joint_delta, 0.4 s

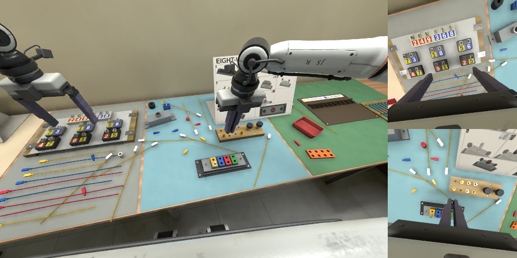R joints 104 41 -103 105 -81 83 58, 448 -174 109, 0 0 -100, 8 -100 0, 7. L joints 120 54 -124 82 108 -84 22, 510 390 147, 0 0 -100, 0 -100 0, 128. Torso joints 281. Base. Head -6 50. Camera 147 -8 484, 64 -6 -76, -10 -100 0

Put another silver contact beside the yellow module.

R502446516619500485672493 E500500
